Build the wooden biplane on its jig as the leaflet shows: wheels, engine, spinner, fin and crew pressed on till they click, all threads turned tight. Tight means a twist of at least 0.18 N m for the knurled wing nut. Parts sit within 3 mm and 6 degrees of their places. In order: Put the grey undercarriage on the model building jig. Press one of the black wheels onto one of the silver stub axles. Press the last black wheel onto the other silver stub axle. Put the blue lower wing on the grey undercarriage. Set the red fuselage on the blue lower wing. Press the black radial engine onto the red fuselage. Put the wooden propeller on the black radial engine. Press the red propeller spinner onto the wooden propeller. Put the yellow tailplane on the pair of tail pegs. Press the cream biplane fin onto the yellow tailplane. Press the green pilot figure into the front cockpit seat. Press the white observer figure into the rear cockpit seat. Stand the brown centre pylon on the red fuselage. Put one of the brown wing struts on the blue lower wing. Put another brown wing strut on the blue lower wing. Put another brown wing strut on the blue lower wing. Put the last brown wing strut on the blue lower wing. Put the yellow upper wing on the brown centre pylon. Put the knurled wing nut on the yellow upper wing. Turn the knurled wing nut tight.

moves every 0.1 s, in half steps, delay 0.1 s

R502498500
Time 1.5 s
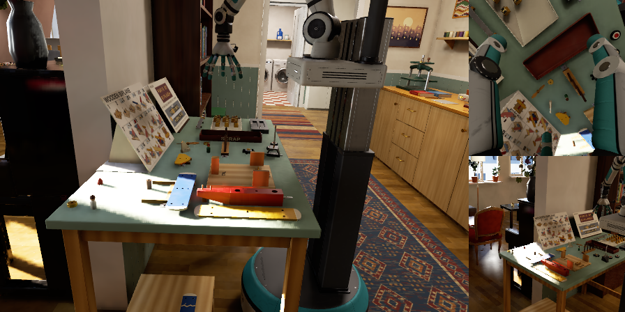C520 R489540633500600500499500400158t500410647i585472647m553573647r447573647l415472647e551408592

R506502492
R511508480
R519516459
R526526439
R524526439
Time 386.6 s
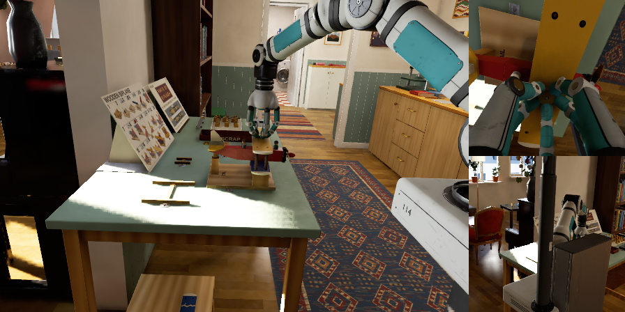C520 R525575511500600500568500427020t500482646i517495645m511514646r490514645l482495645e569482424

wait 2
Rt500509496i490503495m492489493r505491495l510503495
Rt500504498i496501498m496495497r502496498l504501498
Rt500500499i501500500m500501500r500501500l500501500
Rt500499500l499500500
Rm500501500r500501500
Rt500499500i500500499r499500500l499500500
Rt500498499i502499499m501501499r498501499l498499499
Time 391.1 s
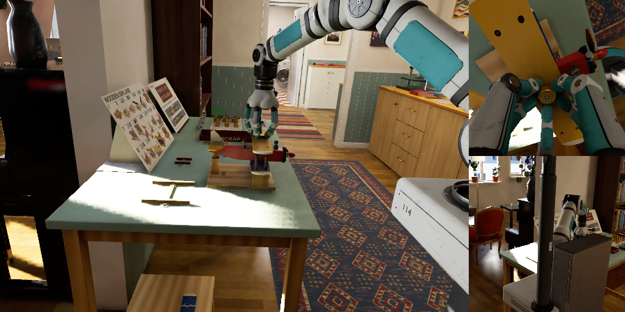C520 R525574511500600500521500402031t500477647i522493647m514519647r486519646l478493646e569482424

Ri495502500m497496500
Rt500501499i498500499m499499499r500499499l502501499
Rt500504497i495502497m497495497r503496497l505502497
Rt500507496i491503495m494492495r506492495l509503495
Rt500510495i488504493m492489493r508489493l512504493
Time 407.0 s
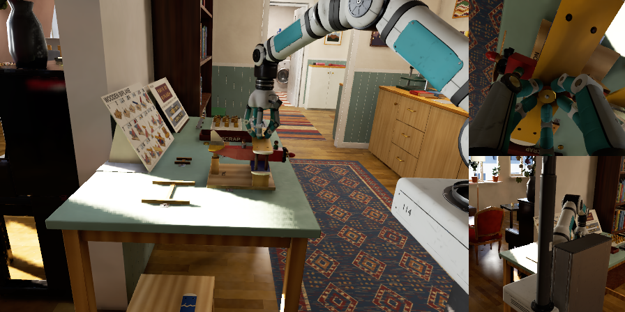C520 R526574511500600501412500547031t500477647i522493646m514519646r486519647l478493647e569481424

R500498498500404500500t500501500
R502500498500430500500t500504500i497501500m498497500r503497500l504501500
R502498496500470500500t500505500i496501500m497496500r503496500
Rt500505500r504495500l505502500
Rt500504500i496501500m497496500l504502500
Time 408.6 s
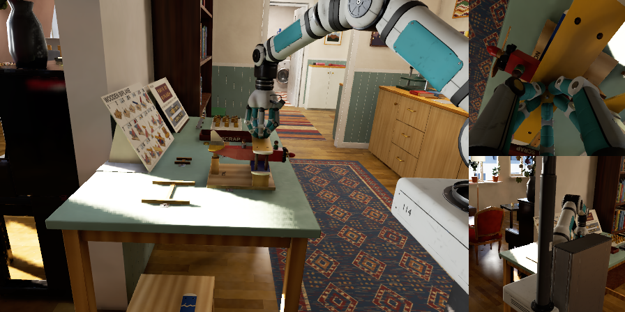C520 R525575511500600500416500554020t500483646i517494645m511514646r489515646l483495646e569482424

R500496498500596500500
R502496498502590500500m491491494
R502498498502582500500t500509495i491506495m493493495r507489493l511501494
R502498498500558502500t500507496i493505496m494495496r505491495l509500496
R502498498500526502500i493506496m493495496
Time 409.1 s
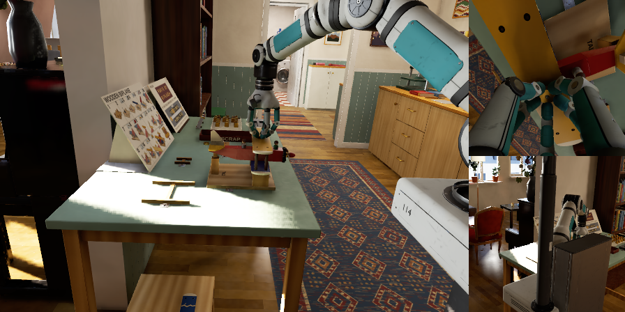C520 R525575511500600500486500599019t500483646i517493645m511513645r490515646l483495646e569482424

Rr505490494
Rt500509496i491507495m491493495r506489494l511500495
Rt500510495i489507493m490492493r507487492l513500493
Ri488507493l514500493
hold
R500500498
Rl513499493
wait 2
R500500498500546500500
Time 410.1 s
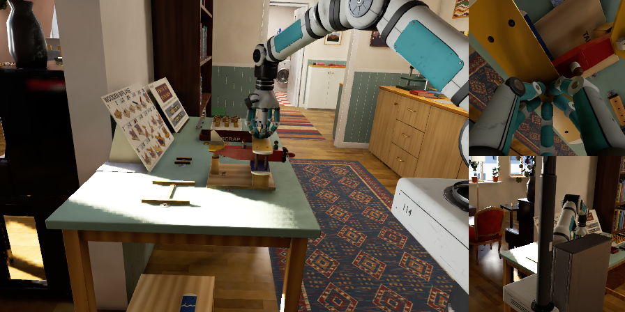C520 R525575511500600500497500600019t500483646i517494645m511513645r490515646l484495645e569481424

R500500498500582500500i489508493m490493494r507487492
R500500498500562500500
hold
hold
R502500498500502500500l514498493
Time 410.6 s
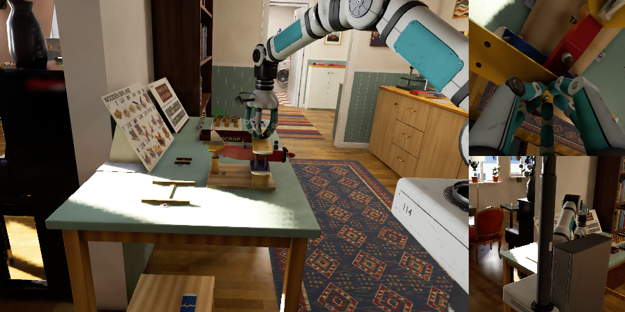C520 R525575511500600500536500593019t500483646i517494645m511513645r490515646l483495645e569482424

R502500498500510500500
R500500498500546500500
R500500498500578500500
R500500498500560500500t500510494i490509493m488494493r506486492l514497493
Rt500509495i493507496m488496495r503488494l513495494
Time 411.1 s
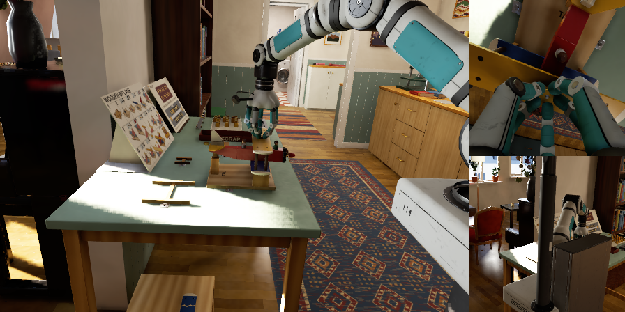C520 R525574511500600500562500578018t500483646i516495645m512512645r491514646l483496645e569482424

R500506498500506500500t500502499i494500498m496495497r504494497l506504497
Rt500503499i493500497r505493496l507505496
Rt500504498i492501496m494493495r505492495l509505495
R500508498500508500500t500505497i491501495r506491494l510505494
R500508498500544500500i491502495m493492494
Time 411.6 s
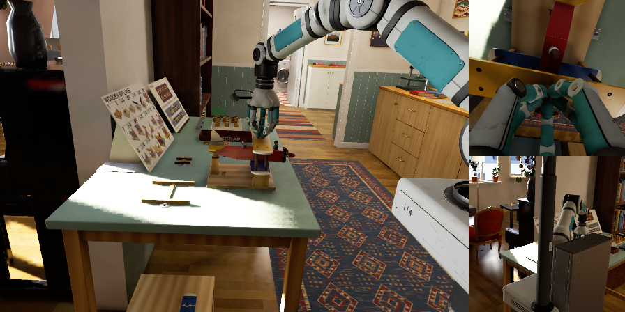C520 R525574511500600500570500571012t500487644i514497644m509512644r492512645l486494644e569482424

R500508498500576500500
R500508498500560500500
hold
hold
hold
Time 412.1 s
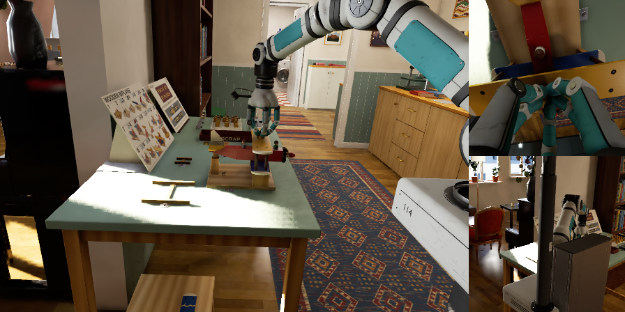C520 R525574511500600501592500539013t500487644i514493644m511510644r495515645l485498644e569482424

R500508498500524500500
R500508498500544500500
R500508498500534500500
hold
hold
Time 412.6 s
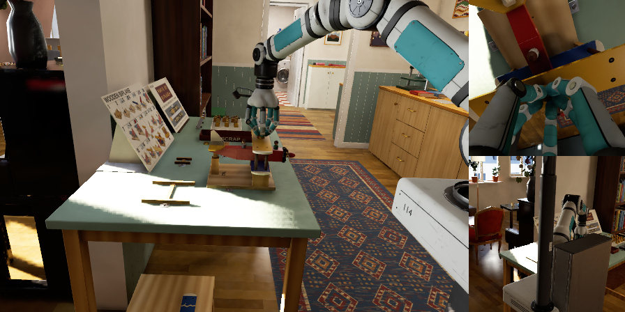C520 R525574511500600500598500520013t500488643i513492644m512509644r497516645l484500644e569482424

R500508498500546500500
R500508498500584500500
R500508498500562500500
R500508498500524500500
hold
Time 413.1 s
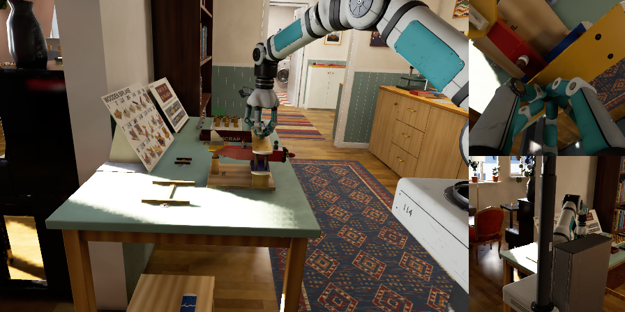C520 R525574511500600500598500481014t500487644i513493644m514507644r498516644l484503644e569482424

hold
R500508498500526500500
R500508498500544500500
R500506498500534500500
hold
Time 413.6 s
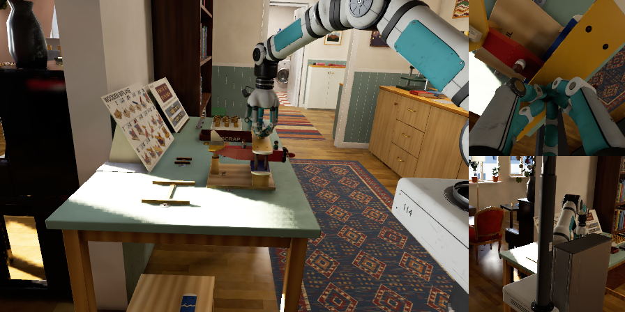C520 R525574511500600501593500464014t500487643i513492644m515506643r499516644l484505644e569481424

hold
Ri493506495m490497495r501488494l512495495
Rt500499500i498504498m493501498r498493497l507493498
Rt500490502i508501501m500510501r491502501l496490501
Rt500484503i515498503m504516503r486509503l488488503
R500506498t500482504i516498503m504517503r485510503l486488503
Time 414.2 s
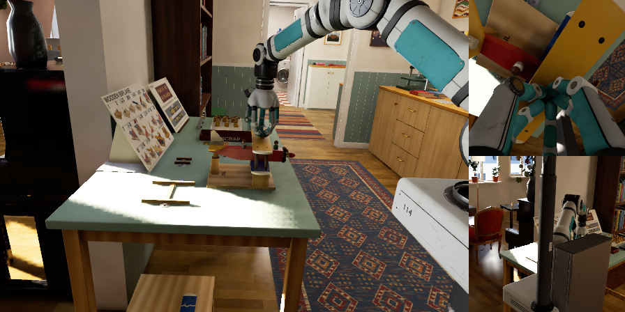C520 R526574511500600501591500459018t500483643i516493644m513511643r494516644l483501643e569481424

Rm504511502r489508502l489491502
Rt500497501i504499501m501505501r495503501l496495501
hold
R502494498
R502484498l501500500
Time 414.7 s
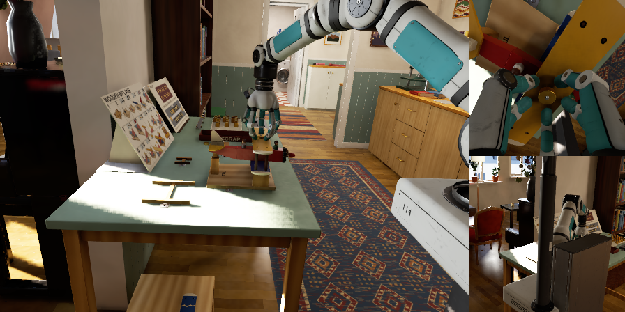C520 R525575511500600501591500459045t500470647i529491647m518524646r482525647l471490647e569482424

R500474496
R496474490500492500500
R490480480500482500500
R479490464500468500500
R469494451500454500500
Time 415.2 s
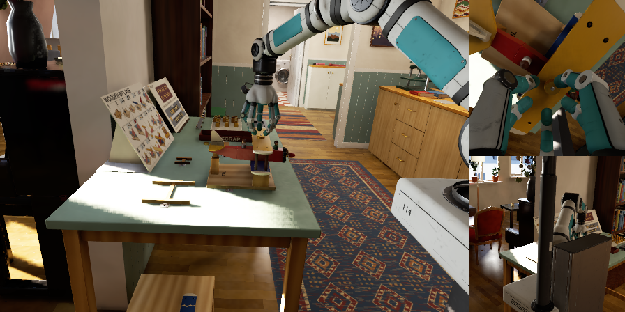C520 R523570508500600501595500467045t500470647i529491647m518524646r482525647l472490646e569479422

R459496441500442500500
R455498437500436500500
R455498435500436500500
R457498435498438500500
R461498439498442500500
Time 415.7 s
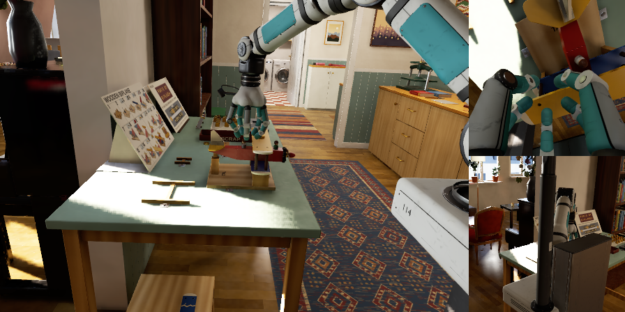C520 R512570492500600501597500523045t500470647i528491647m518524646r482525647l472490646e566472414

R467500449500450500500
R477514464500466500500
R490530480500482500500
R498534492
R502528498
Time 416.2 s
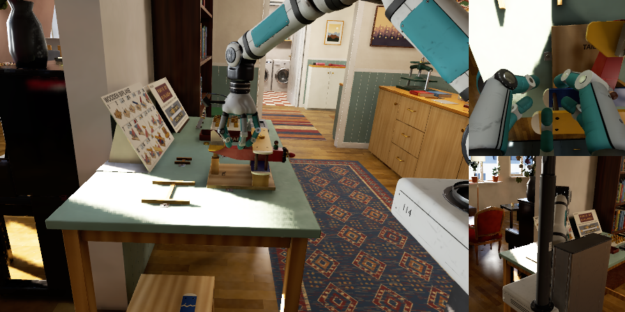C520 R505575482501600501584499554045t500470647i528490647m518524646r482525647l472490646e563470409

R502516498
hold
hold
hold
hold
R506498498
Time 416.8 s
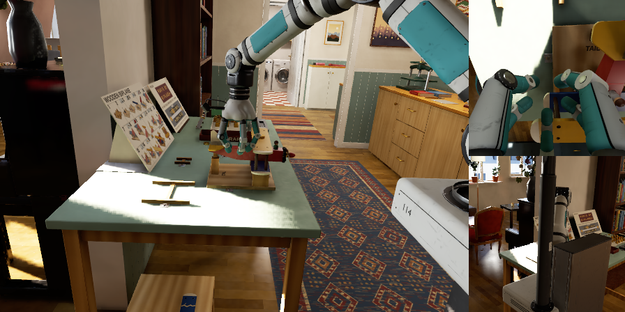C520 R505578482500600501584499554045t500470647i528491647m518524646r482525647l472490646e562472410

R508498498500498502500
R512496496
R514496496
R512498496
R510498496500498500500
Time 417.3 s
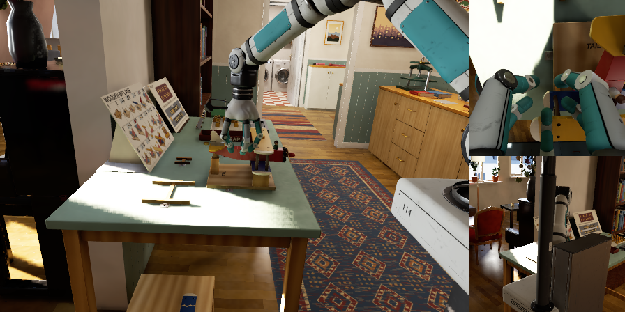C520 R507578482500600500584500554044t500470647i528491647m518524646r483524647l472490646e563470409

hold
hold
hold
R496488500
R490474502
R492456510
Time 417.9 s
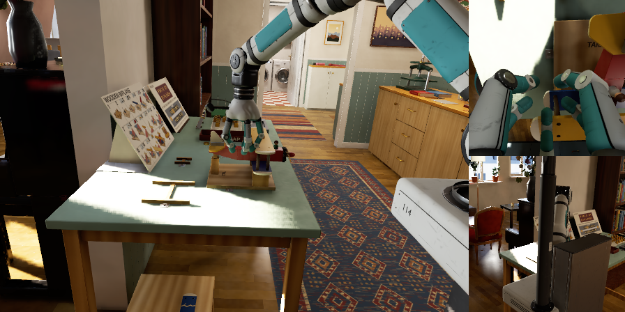C520 R507577482500600500583500555044t500470647i528491647m518524646r482524647l472490646e564470409

R498446520
R503450540
R505464556
R505478556
R505486544
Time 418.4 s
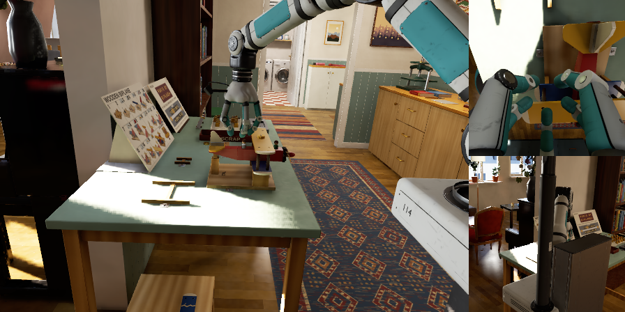C520 R506566491500600500583500555044t500470647i528491647m518524646r482524647l472490646e564472412

R502490522500500500500
hold
hold
hold
R516502494500506500500
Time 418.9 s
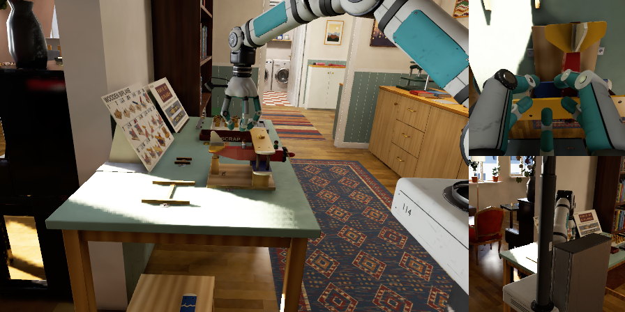C520 R506564497500600500583500555044t500470647i528491647m518524646r482524647l472490646e563476416

R532504485500514500500
R555508475500524500500
R575512466500532500500
R587514462500536500500
R591514462500538500500
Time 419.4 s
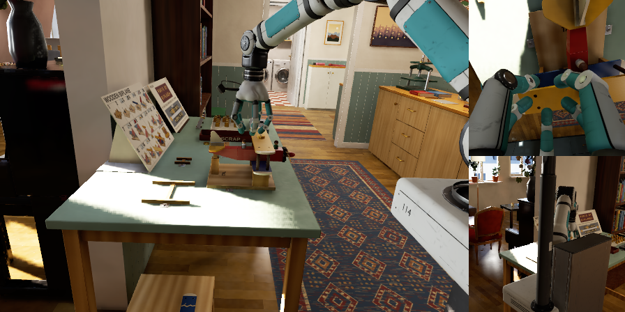C520 R517566492500600500591500540044t500470647i528491647m518524646r482524647l472490646e569469411

R591516460500538500500
R587516462500538500500
R573522468500532498500
R554530477500524498500
R530532485500514500500
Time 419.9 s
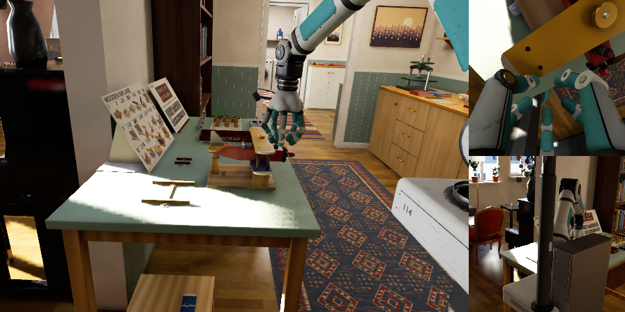C520 R540572483500600500600500507044t500470647i528491647m518524646r482524647l472490646e580459404

R514530494
R504518498
hold
hold
hold
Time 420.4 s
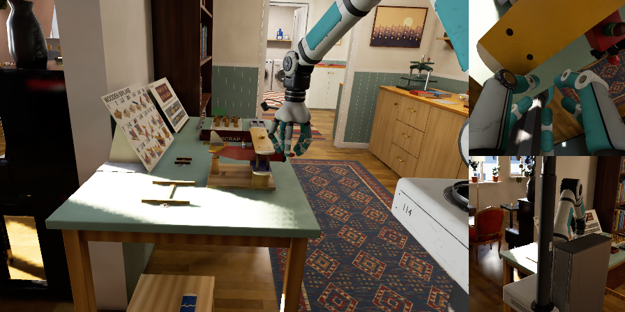C520 R544578481500600500600500501044t500470647i528491647m518524646r482524647l472490646e581459405

R498498498
R496498498
R496498498
R496498498
hold
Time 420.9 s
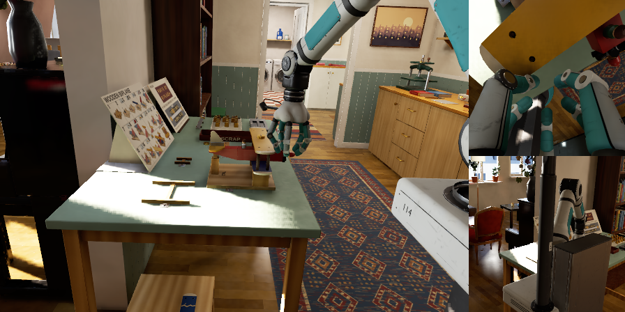C520 R544578481500600500600500501044t500470647i528491647m518524646r482524647l472490646e581459405

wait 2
R498498498
R496498498
hold
Rt500499500
hold
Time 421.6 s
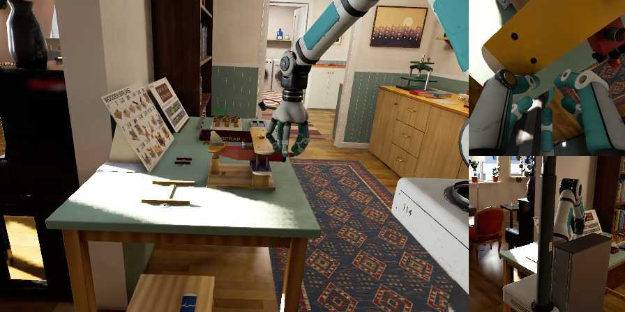C520 R543578481500600500600500501044t500471646i528491647m518524646r482524647l472490646e580459405

hold
R500498498
R498498498
hold
Rt500498500
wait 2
R508488498
R512476498
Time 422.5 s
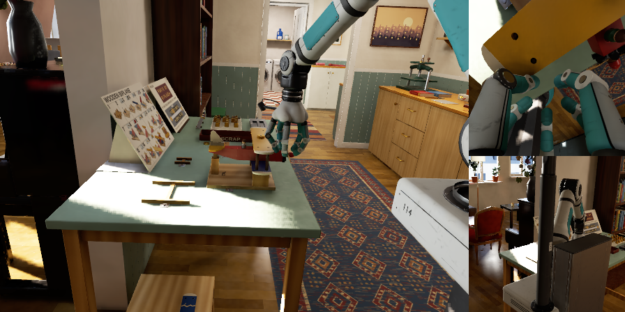C520 R542578481500600500600500501044t500470646i528491647m518524646r482524647l472490646e580459405

R510454500
R500438502t500501500
R480434514500498500500
R463438527500494498500
R443440543500492498500
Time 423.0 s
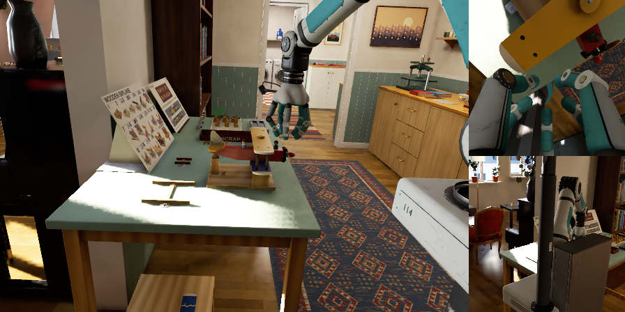C520 R541564484500600501600500502044t500470646i528491647m518524646r482524647l472490646e582456401

R429442554498490500500
R425444556498488500500
R429446552500490500500
R447458539502492502500
R467472525502494502500
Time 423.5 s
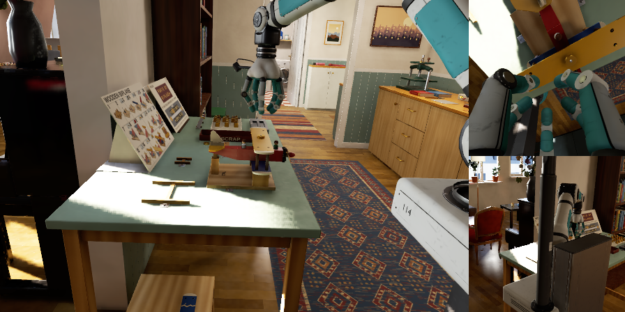C520 R522549498501600500599500511044t500470646i528491647m518524646r482524647l472490646e573466410

R486486510
R498494500500500500500
hold
R502498498
hold
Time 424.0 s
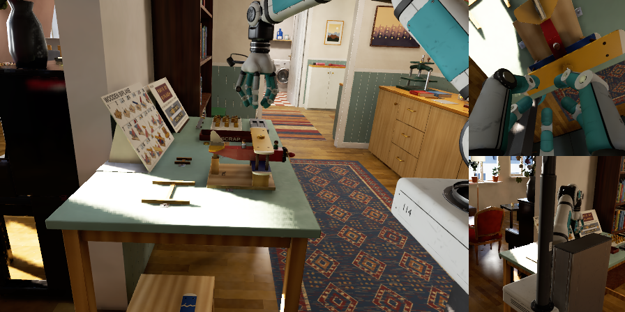C520 R519546500500600500599500513044t500470646i528491647m518524646r482524647l472490646e570469413

hold
hold
hold
hold
hold
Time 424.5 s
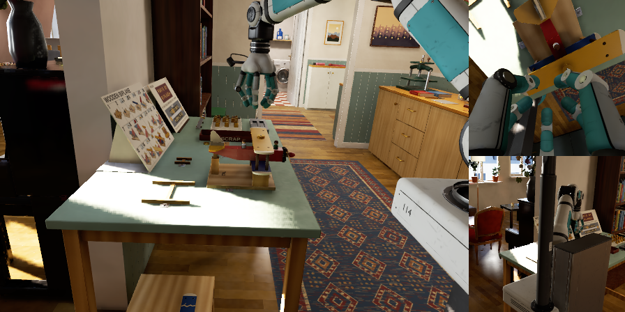C520 R519547500500600500599500513044t500470646i528491647m518524646r482524647l472490646e570469413

done
